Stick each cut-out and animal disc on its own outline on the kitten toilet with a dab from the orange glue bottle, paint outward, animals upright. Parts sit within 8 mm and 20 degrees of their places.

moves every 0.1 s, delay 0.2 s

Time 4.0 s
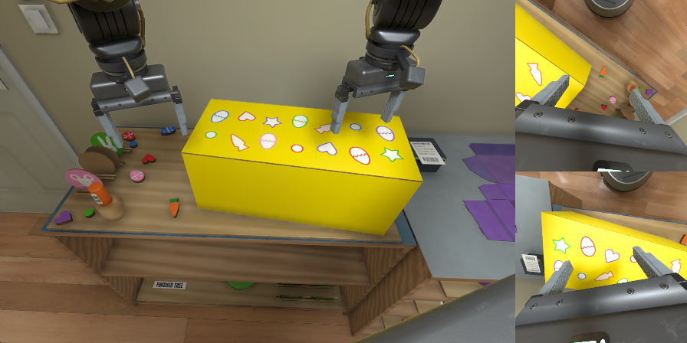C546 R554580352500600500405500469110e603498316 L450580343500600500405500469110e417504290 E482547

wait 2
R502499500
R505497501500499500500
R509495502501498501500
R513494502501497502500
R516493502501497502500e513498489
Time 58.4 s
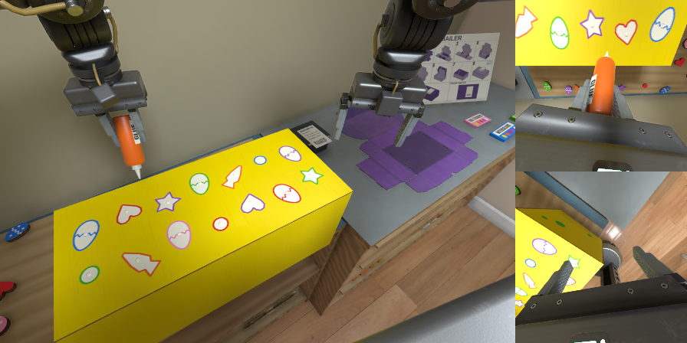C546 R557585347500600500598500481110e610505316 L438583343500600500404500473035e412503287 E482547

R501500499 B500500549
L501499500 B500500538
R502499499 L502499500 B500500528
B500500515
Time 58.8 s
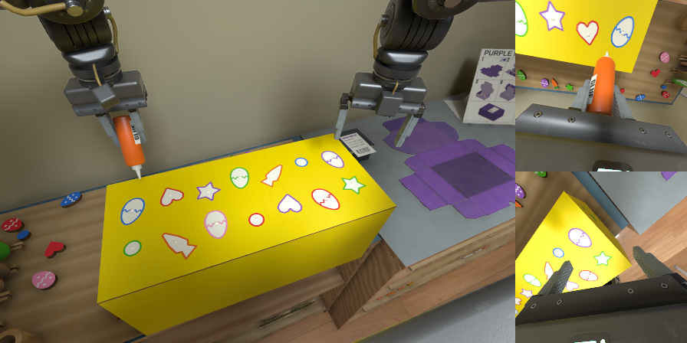C546 R557585347500600500598500481110e610505316 L438583343500600500404500473035e412503287 E482547

R503500499 L503499500
hold
hold
hold
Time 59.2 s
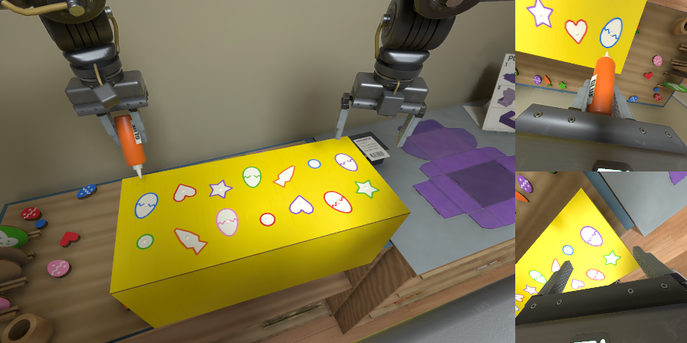C546 R558585347500600500598500481110e610505316 L439583344500600500404500473035e412503287 E482547

hold
hold
hold
hold
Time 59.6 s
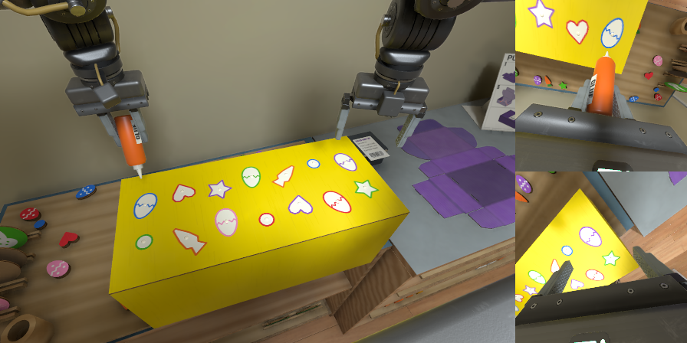C546 R558585347500600500598500481110e610505316 L439583344500600500404500473035e412503287 E482547

L501496505500502500500
L502494513500504500500
L503503529500508500500
L505517540500511500500
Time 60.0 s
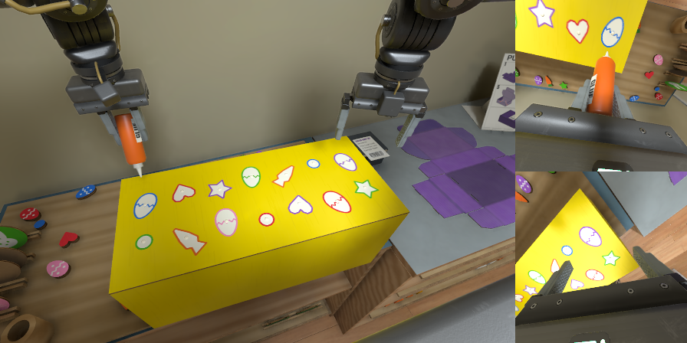C546 R558585347500600500598500481110e610505316 L439582346500600500403500476035e415503288 E482547

L505532539500511500500
L504539529501508501500
L501532515
L499519504501501500500
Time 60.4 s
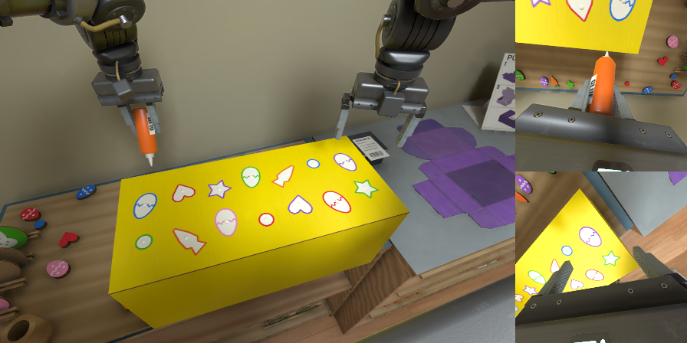C547 R558586347500600500598500481110e609505316 L441592360500600499401500489035e428514296 E482547

L499507499
L500502499
hold
hold
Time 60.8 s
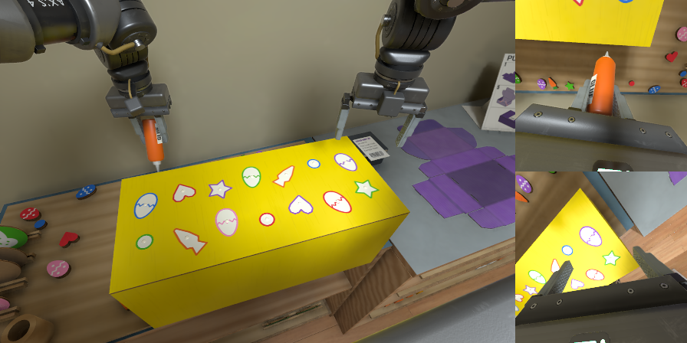C546 R558585347500600500598500481110e610505316 L441598362500600500401500490035e428518299 E482547

hold
L499500497
L499500495
L501500492
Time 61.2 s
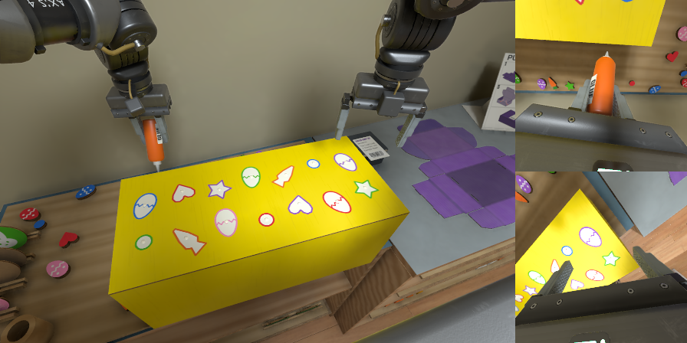C546 R558585347500600500598500481110e610505316 L441598361500600500401500490035e428518298 E482547

L503500489
L502499490
L501499494
L500499497
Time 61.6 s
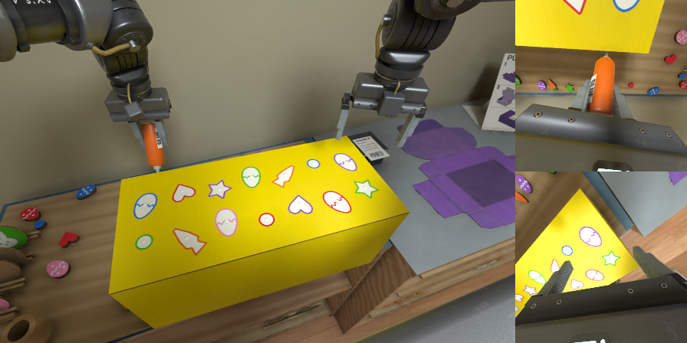C546 R558585347500600500598500481110e610505316 L442598358500600500401500490035e424516297 E482547

hold
hold
hold
L499500504499500500500
L498498507
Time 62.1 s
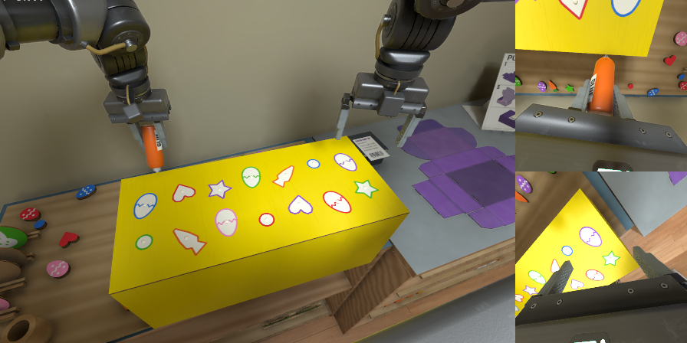C546 R558585347500600500598500481110e610505316 L442598357500600500401500490035e423516297 E482547

L497490506500501500500
L494482499501503500500
L484478482504509500500
L473479465507516500500
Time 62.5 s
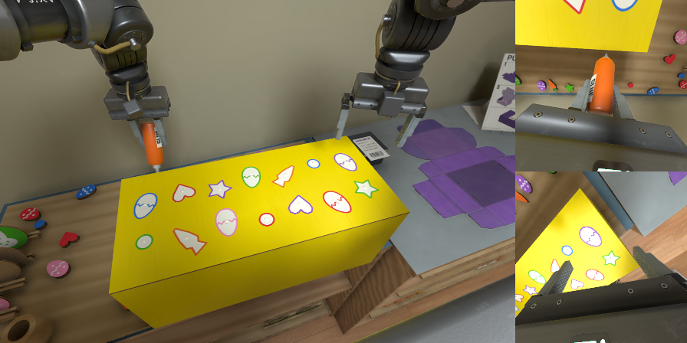C546 R558585347500600500598500481110e610505316 L441596359500600500400500491035e425515296 E482547

L462485452510523499500
L458493445511526498500
L458498442511527497500
L460500442510528496500e423499434
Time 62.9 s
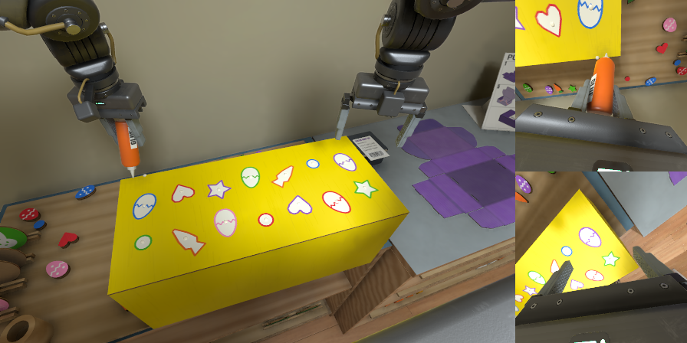C546 R558585347500600500598500481110e610505316 L429589345501599511401500515035e395505280 E482547

L460502442510528495500e428508428
L460508441509528494500e432521424
L458525439509528493500e436539423
L459542439508528492500e441561424
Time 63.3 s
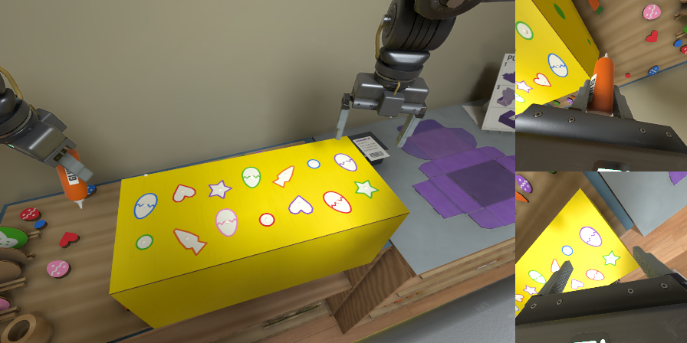C546 R558586347500600500598500481110e610505316 L413589322514596523414500552035e365508252 E482547

L460555440507527491500e451575425
L460560440506527491500e465576426
L462559442506526491500e480566432
L466554445505524491500
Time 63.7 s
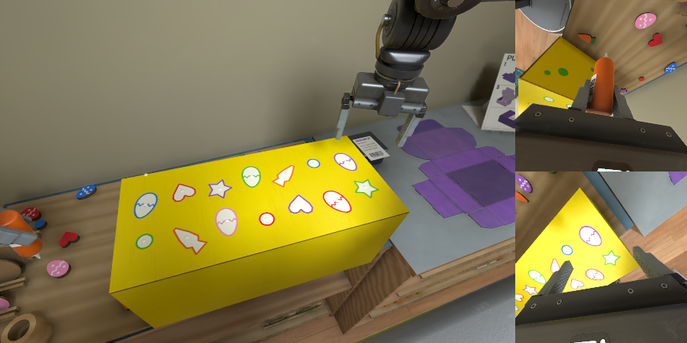C546 R558585347500600500598500481110e610505316 L397607297534591525440501580035e345535221 E482547

L475539459503518494500
L485523476502511497500
L494509492501505499500
hold
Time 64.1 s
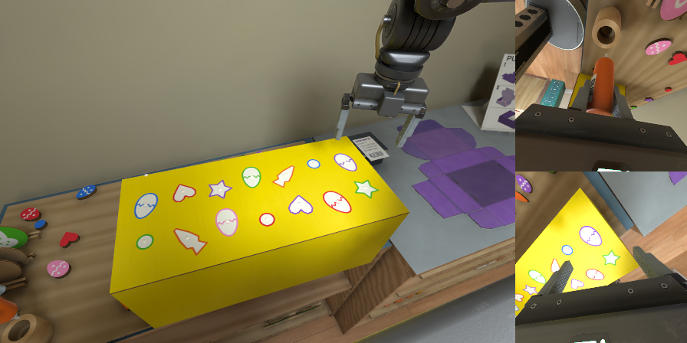C546 R558585347500600500598500481110e610505317 L384626278551584518466500594035e343549205 E482547

hold
hold
hold
L499504500499500502500
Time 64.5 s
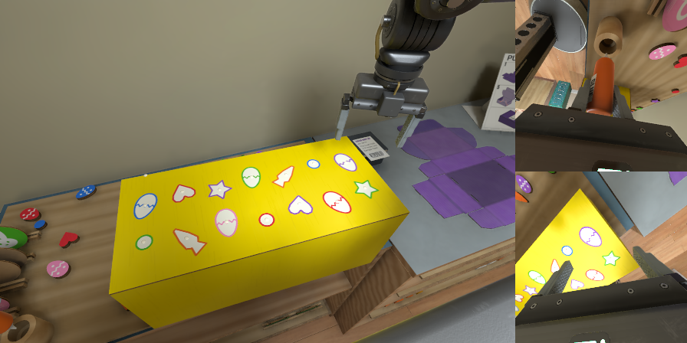C546 R558586347500600500598500481110e610505316 L383628276552584517469500595035e343549205 E482547

L499509500499500504500
L500519500e500508506
L500528500499500502500e499510509
L500533499e499511510
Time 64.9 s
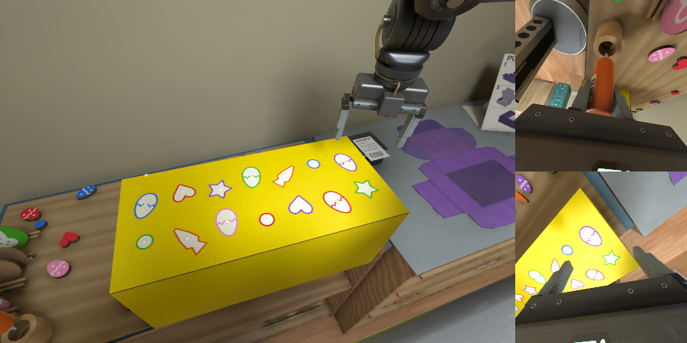C546 R558586347500600500598500481110e610505316 L383630277549586516469500595035e343550207 E482547

L499532500e501507511
L500524500
L500514500501500500521
hold
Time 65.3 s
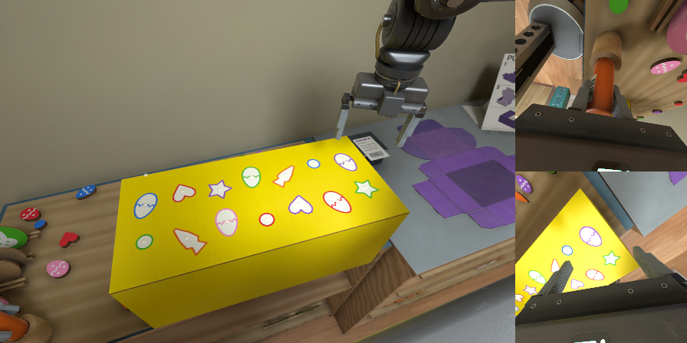C546 R558585347500600500598500481110e610505316 L383643277548586515469501595035e343554211 E482547

hold
hold
hold
hold
